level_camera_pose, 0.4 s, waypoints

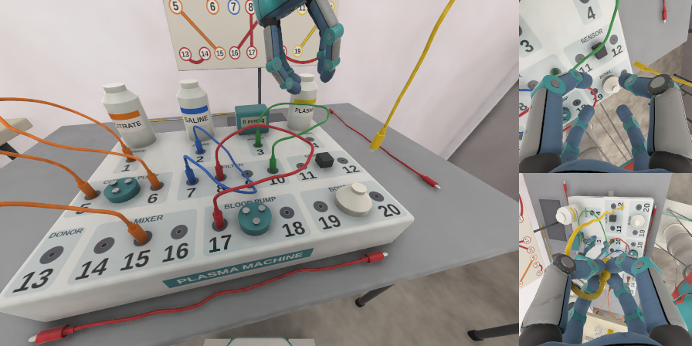R 177 -186 200, -6 96 28, -55 20 -81, 6, tips 0 -10 119, 10 0 120, 0 9 119, -9 0 119. L 70 57 277, 43 90 -8, 75 -30 59, 42, tips 0 28 123, 28 0 123, 0 -28 123, -28 0 123. Base. Head 0 41. Camera 1052, 0 66 75, 100 0 0
R544454300494596528445520419006t500500500i500500500m500500500r500500500 L518514319543590492575470559042t500500500i500500500m500500500r500500500 B500500500 E500500

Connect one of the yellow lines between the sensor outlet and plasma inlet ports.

R544462300494596528445520419000t500530473i460500453m500461455r539500457 L521514318543590492575469559042i499500500m500501500r501500500
